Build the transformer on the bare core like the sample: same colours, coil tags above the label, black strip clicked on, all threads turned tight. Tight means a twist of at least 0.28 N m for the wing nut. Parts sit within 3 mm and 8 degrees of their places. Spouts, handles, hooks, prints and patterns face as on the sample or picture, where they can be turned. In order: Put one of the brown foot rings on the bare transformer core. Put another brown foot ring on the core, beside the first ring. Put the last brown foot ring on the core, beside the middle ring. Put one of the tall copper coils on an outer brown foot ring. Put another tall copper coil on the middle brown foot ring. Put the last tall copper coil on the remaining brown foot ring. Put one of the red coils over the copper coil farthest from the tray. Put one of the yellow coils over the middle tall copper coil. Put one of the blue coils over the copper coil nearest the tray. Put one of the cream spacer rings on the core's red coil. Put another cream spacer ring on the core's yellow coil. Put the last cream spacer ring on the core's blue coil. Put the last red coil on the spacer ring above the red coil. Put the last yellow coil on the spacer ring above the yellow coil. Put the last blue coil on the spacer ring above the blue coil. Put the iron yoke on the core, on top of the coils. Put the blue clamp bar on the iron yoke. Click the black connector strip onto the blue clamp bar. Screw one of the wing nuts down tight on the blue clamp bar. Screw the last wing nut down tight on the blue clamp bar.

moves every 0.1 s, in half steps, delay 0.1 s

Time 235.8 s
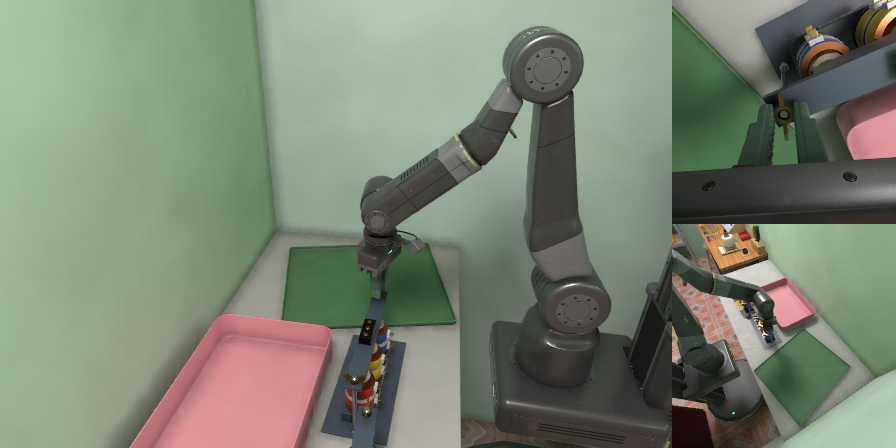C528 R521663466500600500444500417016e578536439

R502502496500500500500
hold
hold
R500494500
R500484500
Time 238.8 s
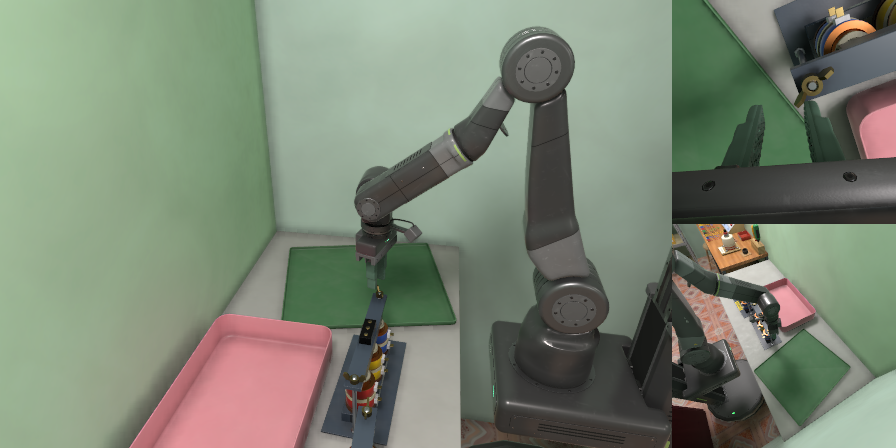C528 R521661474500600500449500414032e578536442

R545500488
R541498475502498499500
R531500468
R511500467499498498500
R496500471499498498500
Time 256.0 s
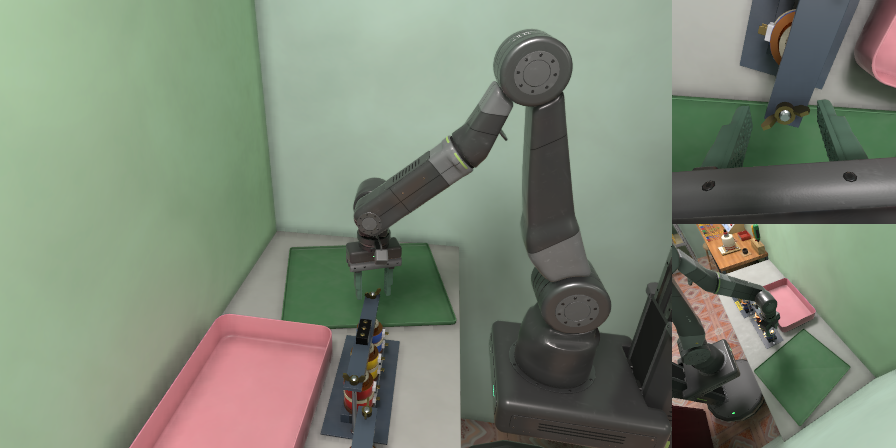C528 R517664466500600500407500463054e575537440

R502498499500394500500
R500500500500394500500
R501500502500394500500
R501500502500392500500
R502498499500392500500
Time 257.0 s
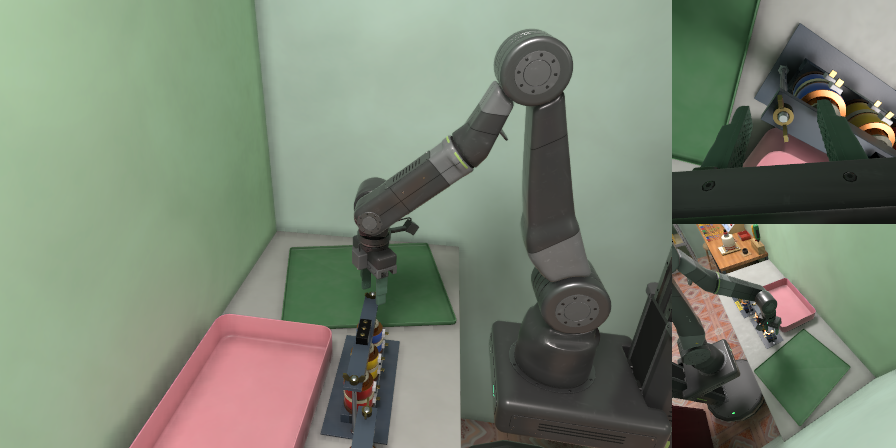C528 R517664466500600500545500411054e575537440

R502498499500502500465
hold
hold
hold
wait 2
R502498499500544500500
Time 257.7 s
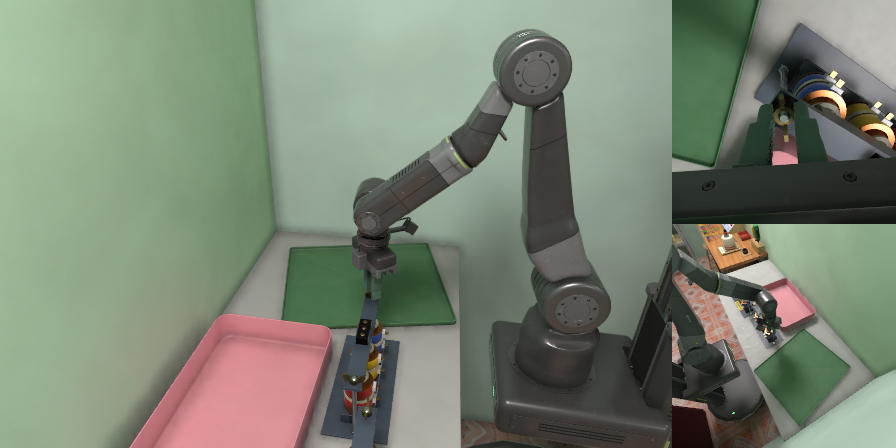C528 R517664466500600500545500411016e575537440

R502498499500588500500
R502498499500608500500
R502498499500610500500
R503498500500610500500
R503498500500610500500
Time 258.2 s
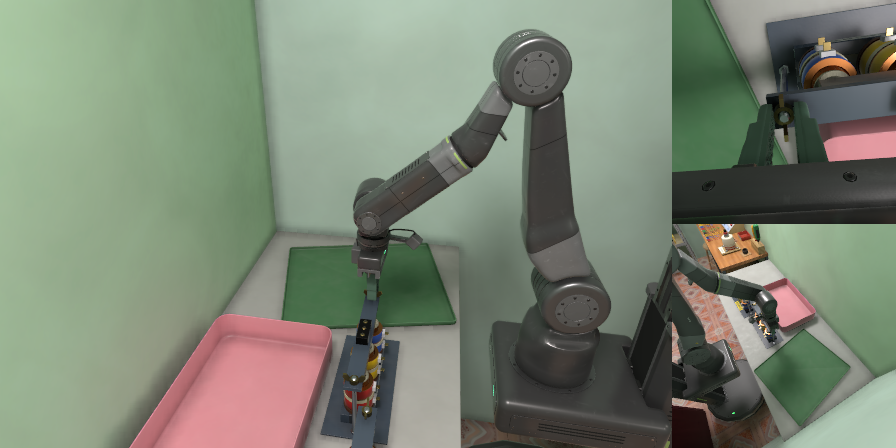C528 R517664466500600500456500410016e575537440

R503498500500610500500
R503498500500610500500
R503498500500608500500
R503498500500610500500
R503498500502610499500
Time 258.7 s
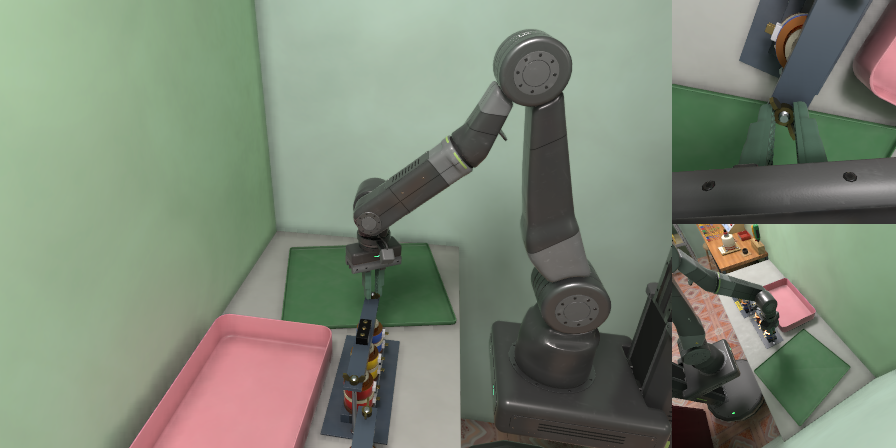C528 R517664466500600500401500488015e575537440

R503498500502610499500
R503498500500612500500
R503498500500604500500
R503498500500568500500
hold
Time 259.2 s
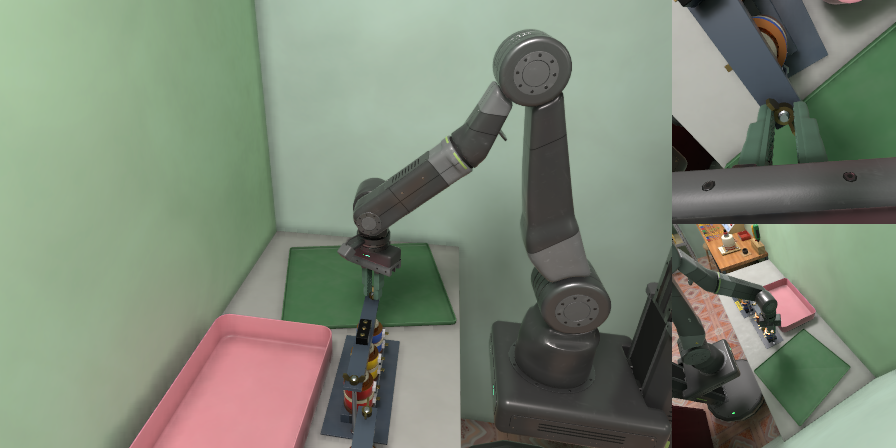C528 R517664466500600500426500568016e575537440

hold
hold
R503498500500506500510
R503498500500504500506
hold
hold
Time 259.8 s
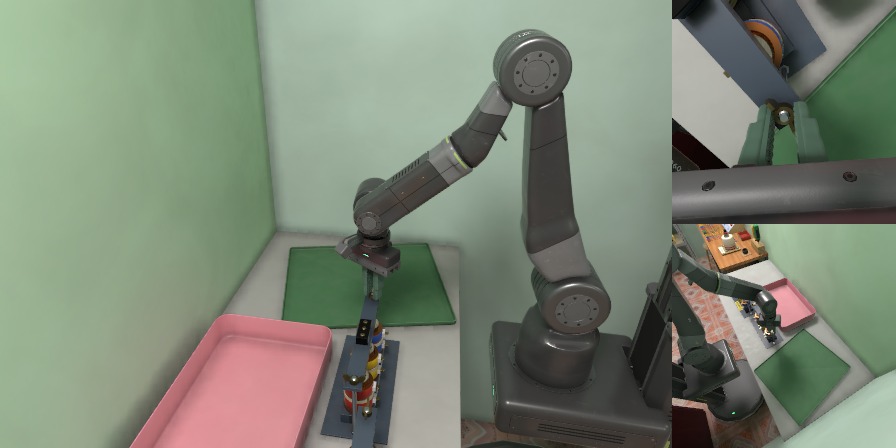C528 R517664466500600500428500569024e575537440

hold
R502500499
hold
hold
hold
R502480499
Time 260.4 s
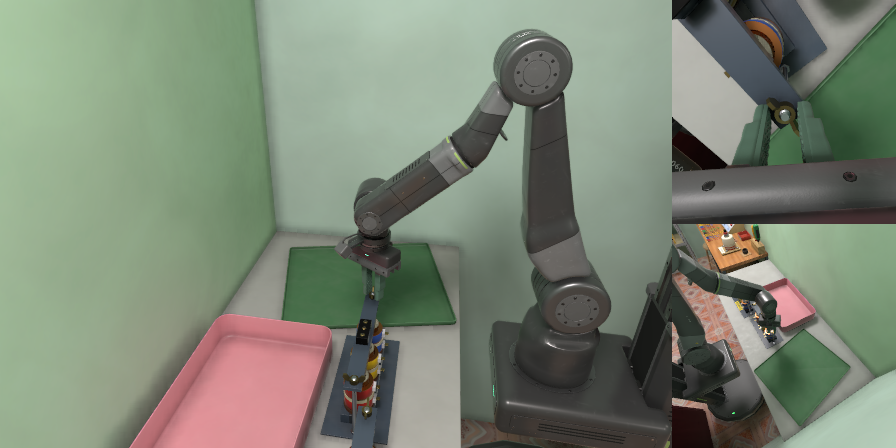C528 R518664466500600500429500570022e575537440

R502458499
R506436498
R512424496500500500538
R532424490
R556434482
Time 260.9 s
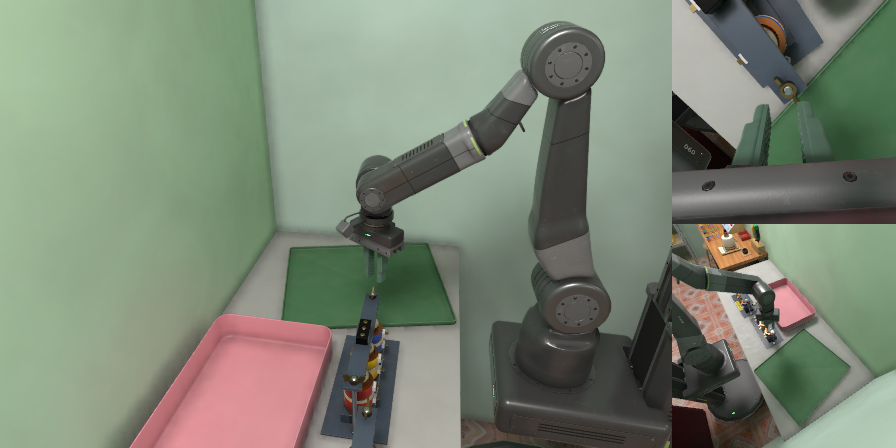C528 R519650465500600500429500570022e585535438

R579452473
R590470468
R590482468
R582486471
R564490479
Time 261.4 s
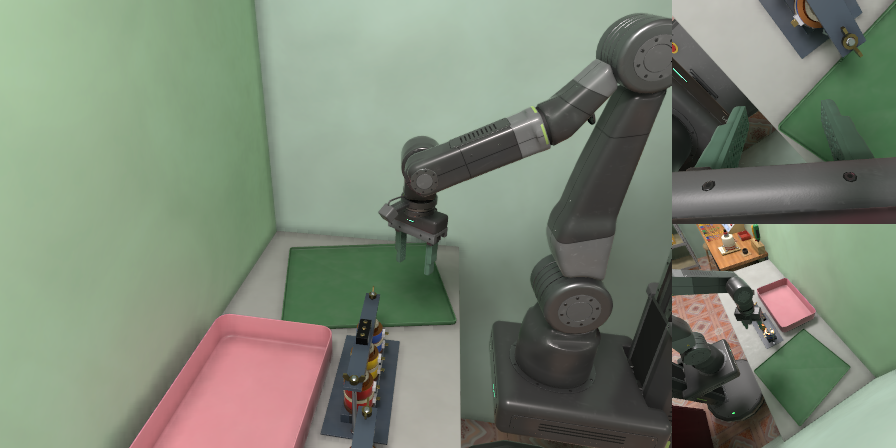C528 R540640458500600500429500570060e612532434

R544494486
R521498492
hold
hold
R498500501
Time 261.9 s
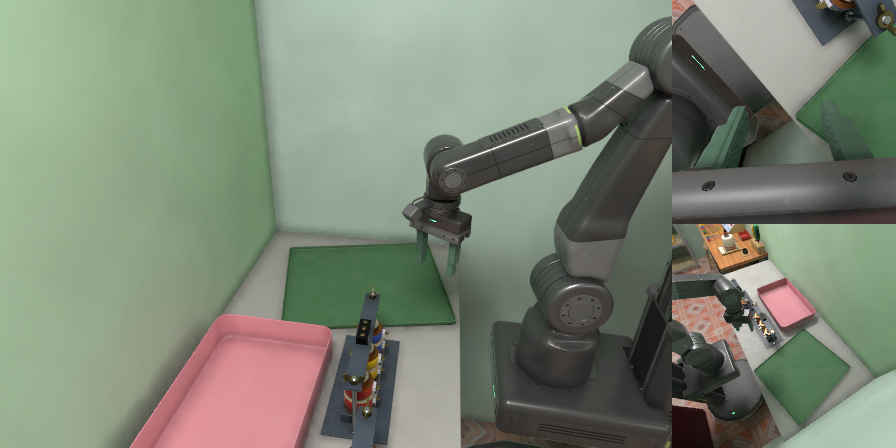C528 R548639455500600500429500570060e625533433

hold
hold
hold
R497500500
hold
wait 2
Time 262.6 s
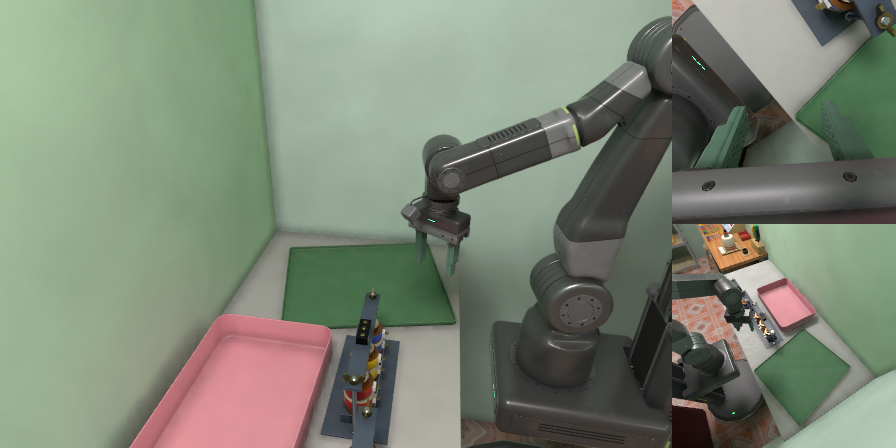C528 R548639455500600500429500570060e625533433

hold
hold
hold
hold
hold
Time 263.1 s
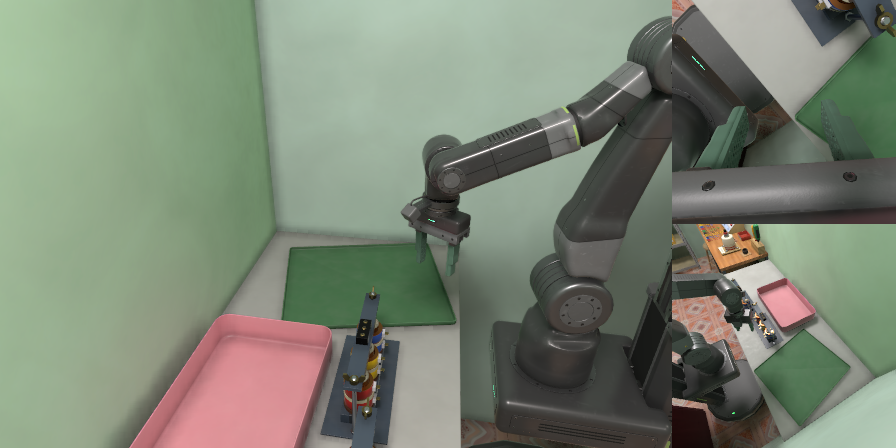C528 R548639455500600500429500570060e625533433

hold
hold
hold
hold
hold
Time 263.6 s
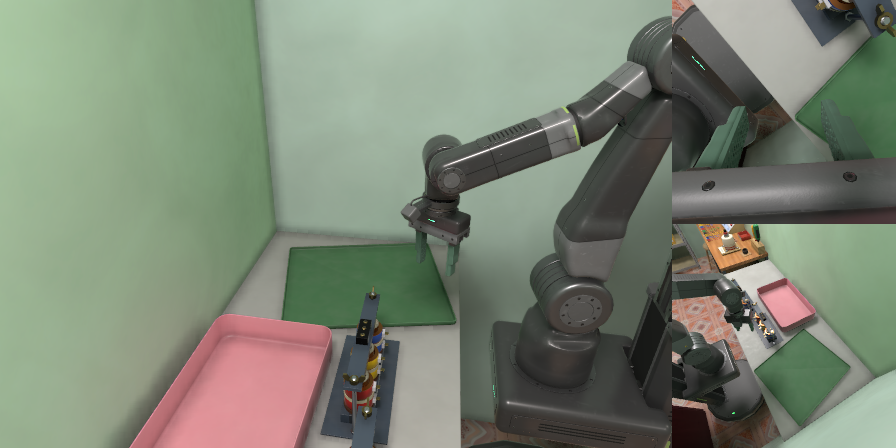C528 R548639455500600500429500570060e625533433

done
